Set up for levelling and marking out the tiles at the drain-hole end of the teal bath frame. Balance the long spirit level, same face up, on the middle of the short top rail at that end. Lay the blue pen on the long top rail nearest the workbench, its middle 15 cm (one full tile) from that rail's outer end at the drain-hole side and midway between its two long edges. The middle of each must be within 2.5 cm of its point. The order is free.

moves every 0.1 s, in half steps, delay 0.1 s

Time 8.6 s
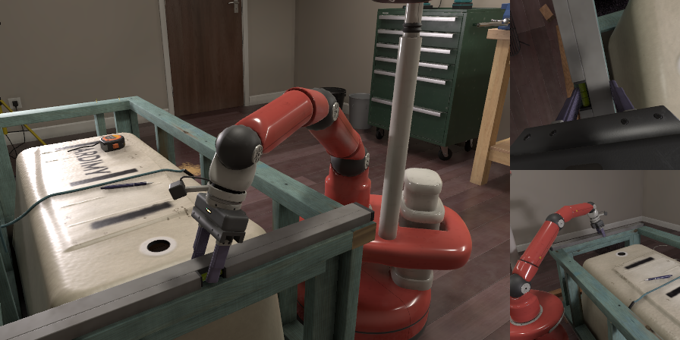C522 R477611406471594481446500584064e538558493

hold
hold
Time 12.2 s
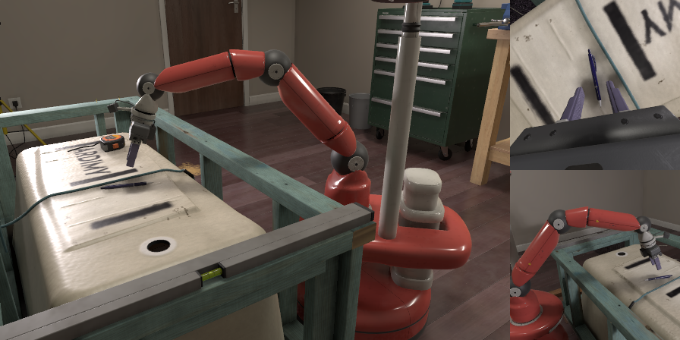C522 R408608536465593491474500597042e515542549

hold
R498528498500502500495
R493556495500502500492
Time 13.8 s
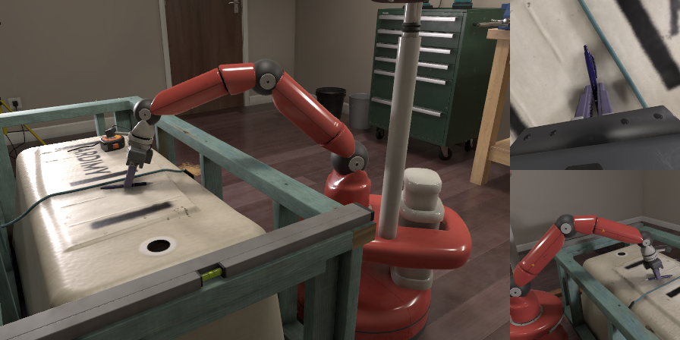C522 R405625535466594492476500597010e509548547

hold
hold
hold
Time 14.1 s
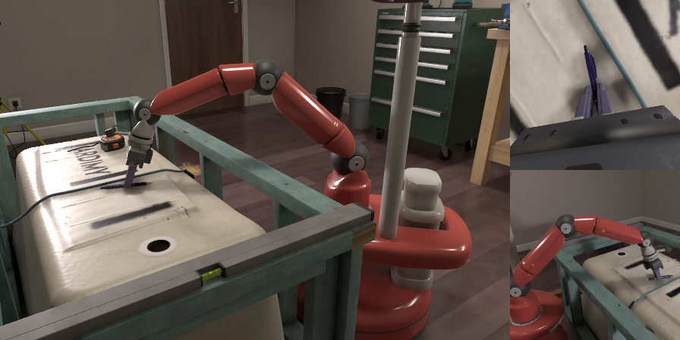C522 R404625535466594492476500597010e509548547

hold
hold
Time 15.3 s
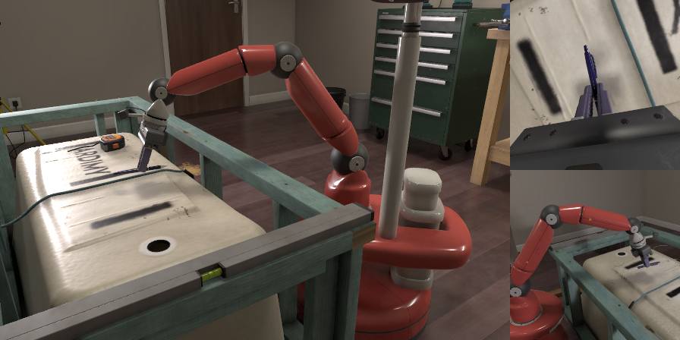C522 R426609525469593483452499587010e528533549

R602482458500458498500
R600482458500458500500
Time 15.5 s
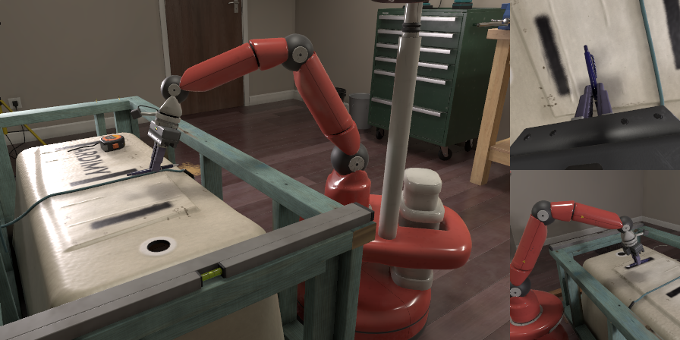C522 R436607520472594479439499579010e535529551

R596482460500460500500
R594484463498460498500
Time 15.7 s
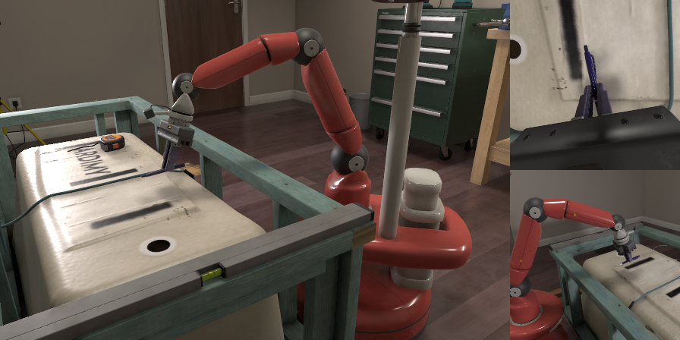C522 R444606517474593476431499572010e542526552

R594486463500458498500
R594488463500458498500
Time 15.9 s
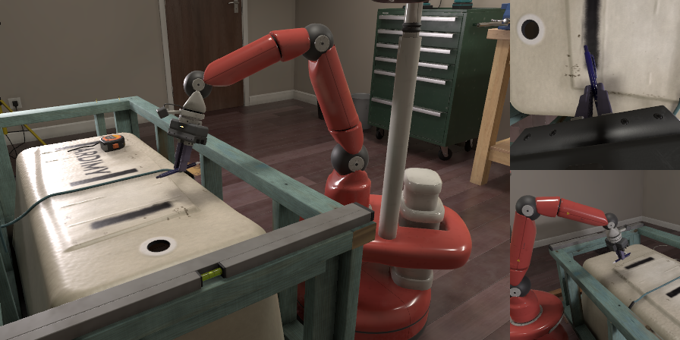C522 R453605513478593472421500562010e548524553

R592488463500460500500
R591490465500460500500
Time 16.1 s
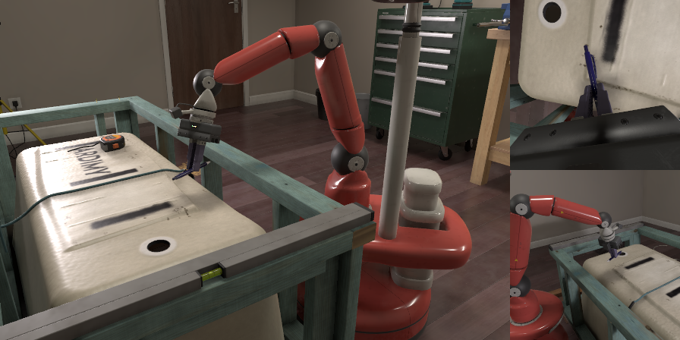C522 R465603508483594469411500546010e554523554

R592490463500458500500
R593492465500458498500
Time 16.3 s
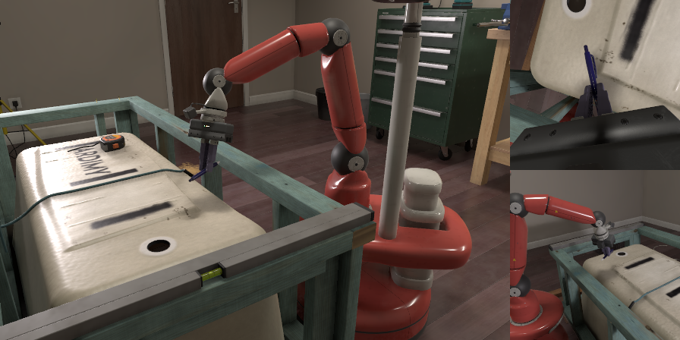C522 R474602504488594467405499533010e559522554

R594494465500460498500
R593494465500460500500
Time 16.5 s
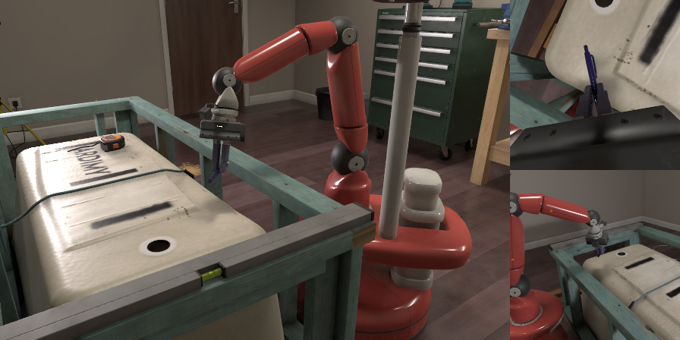C522 R481602501492594466402500522010e564521554

R594496465500458500500
R596498464500458500500
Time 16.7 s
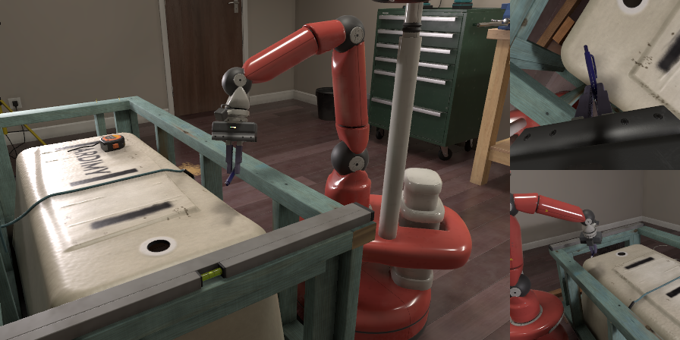C522 R493602497498594465400499504010e569520555

R598500462500460498500
R598500462500460498500
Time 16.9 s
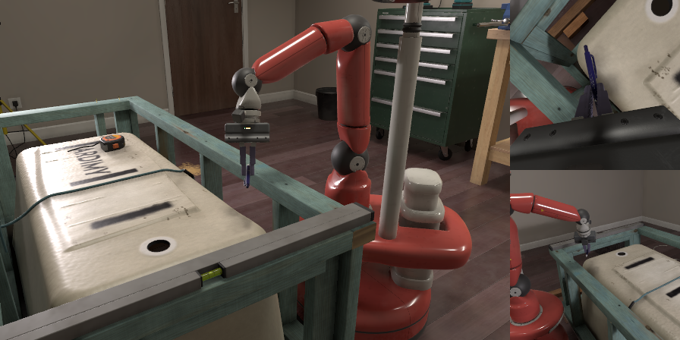C522 R503602493503594465401500490010e573520555

R602504462500458498500
R606506461498458500500
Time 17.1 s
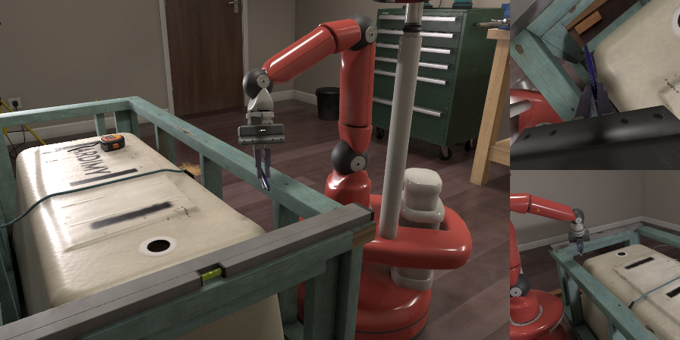C522 R514602488509594466403500475010e576520556

R610508461498460500500
R608508461500462500500
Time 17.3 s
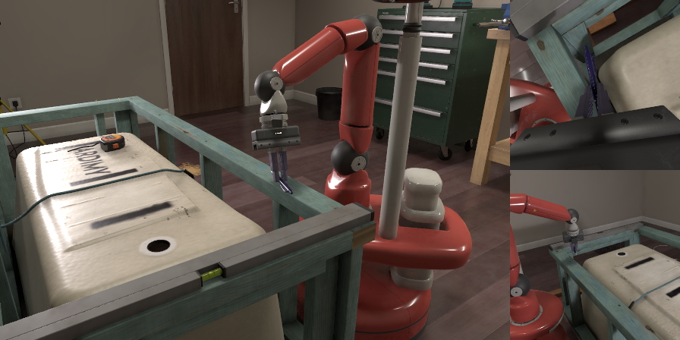C522 R522603485512594467407500464010e580520557

R591506467500470500500
R568506476500478498500
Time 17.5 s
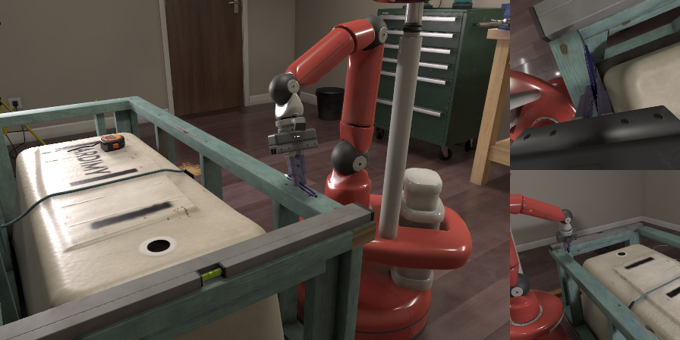C522 R535604480517594470413500451010e582520557

R537502488500488498500
hold
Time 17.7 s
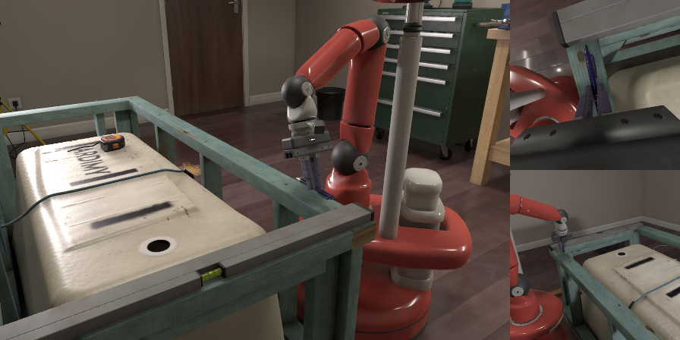C522 R539604479519594470415500447010e583520557

hold
hold
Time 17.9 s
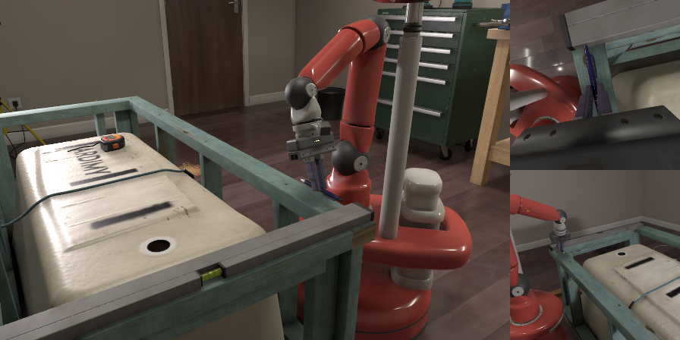C522 R539604478519594471416500446010e583520557

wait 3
R498500502
hold
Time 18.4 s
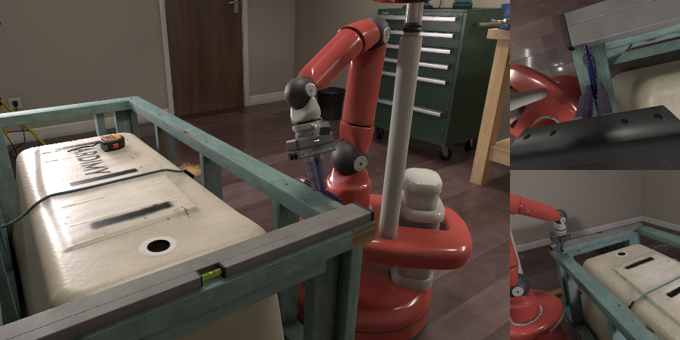C522 R539604479519594470416500446010e583520557

hold
hold
R500512502
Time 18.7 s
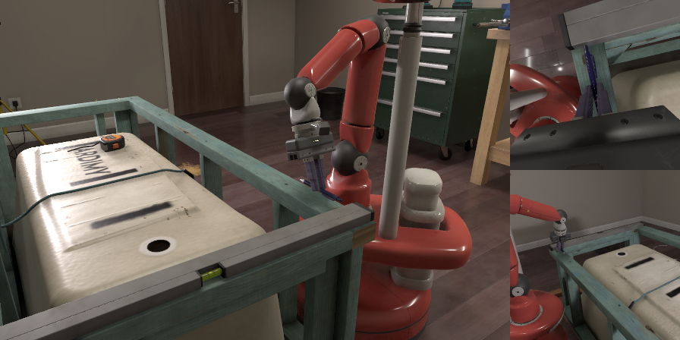C522 R539605479519594470416500446010e583520557

R500526500
R500532500
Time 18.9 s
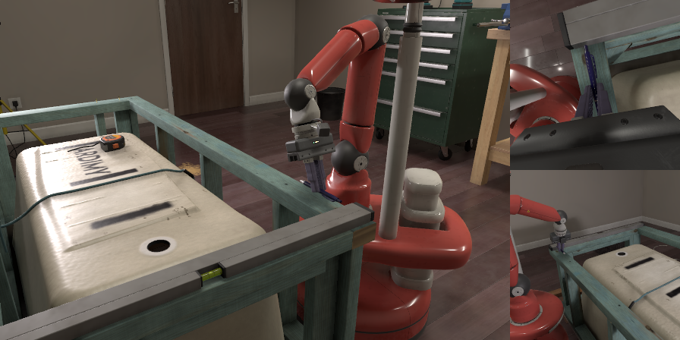C522 R539607479519594471416500446010e581520557

R500528500
R498518502
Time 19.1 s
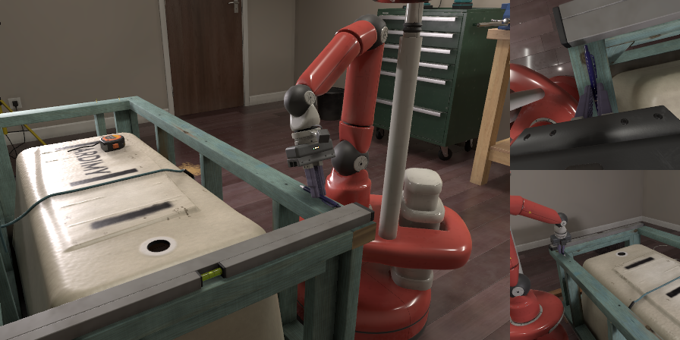C522 R539610478519594471416500446010e580520556

hold
hold
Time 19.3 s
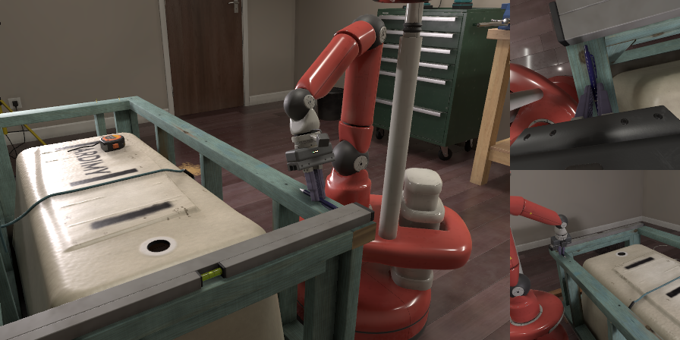C522 R539611479519594470416500446010e580520556

hold
R500500502500500500520
hold
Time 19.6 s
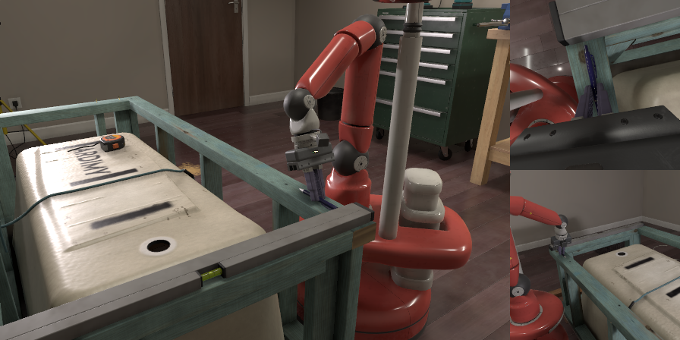C522 R539611479519594470416500446011e580520556

hold
hold
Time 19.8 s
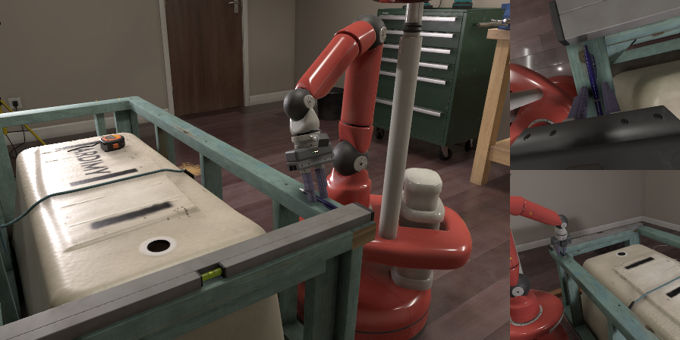C522 R539611479519594471416500446030e580520556

R500496502
R497480506
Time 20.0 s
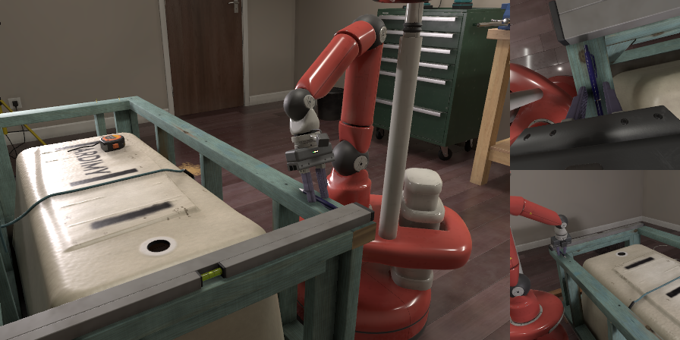C522 R539611479519594471416500446030e580520556

R491460513
R486438520
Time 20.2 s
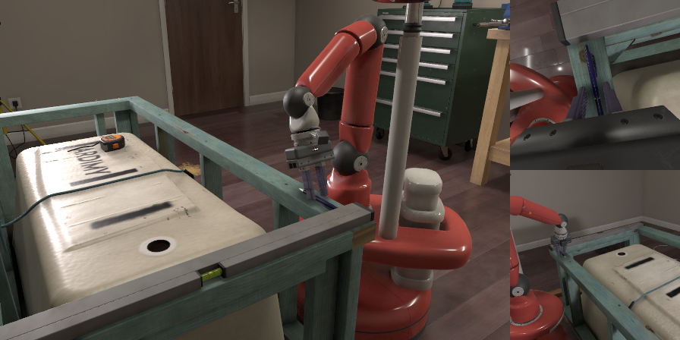C522 R538607480519594470416500446030e582520557

R485424524
R483416528
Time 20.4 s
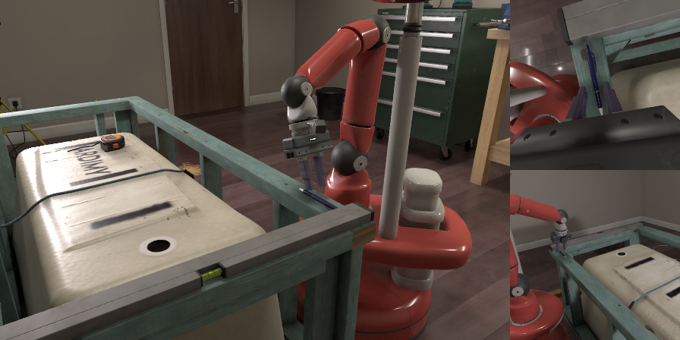C522 R536598483519594470416500446030e585521559

R485420526
R486436522
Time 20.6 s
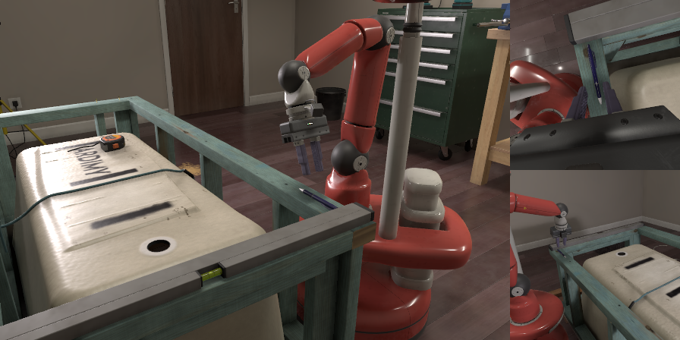C522 R535592485519594470416500446030e587521560

R492454515
R495476509
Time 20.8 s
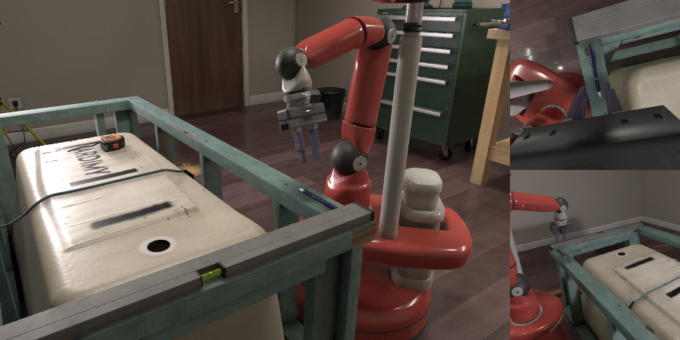C522 R534586486519594470416500446030e588521560

hold
hold
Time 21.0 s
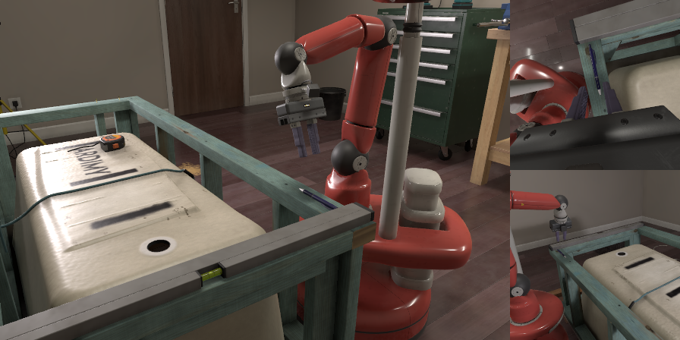C522 R534585487519594471416500446030e588521560

hold
hold
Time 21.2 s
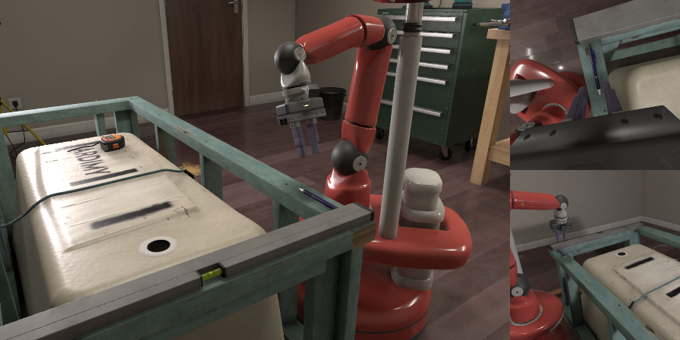C522 R534585487519594471416500446030e588521560

R500500502
hold
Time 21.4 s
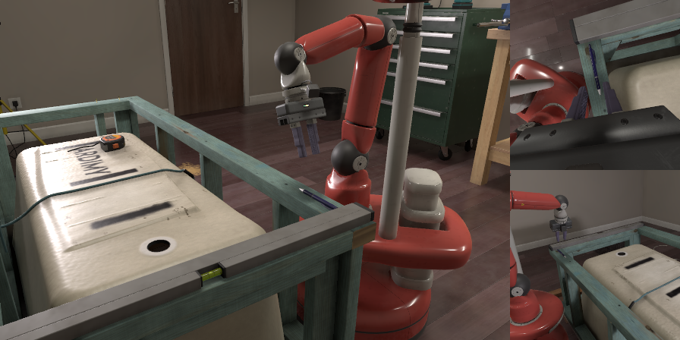C522 R534586487519594471416500446030e588521560

R500500502
hold
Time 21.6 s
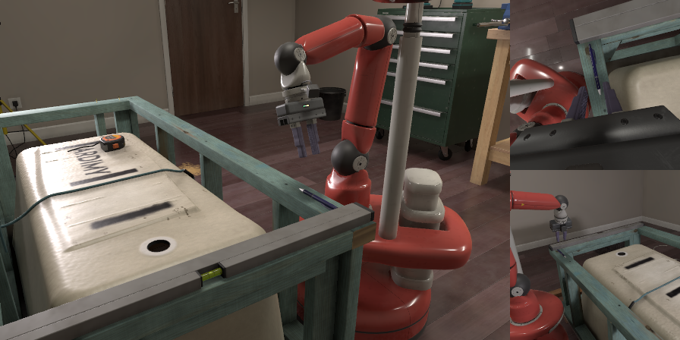C522 R534586487519594471416500446030e588521560

hold
hold
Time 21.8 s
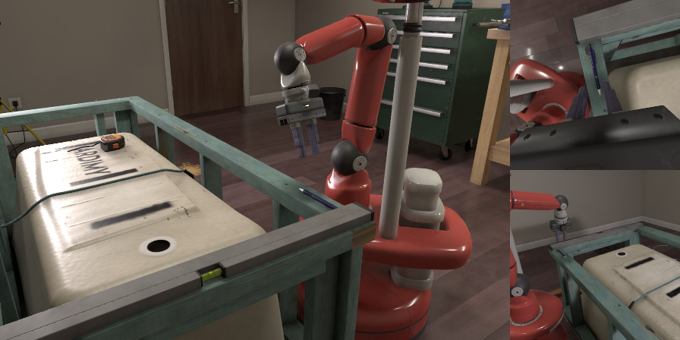C522 R534586487519594471416500446030e588521560

done
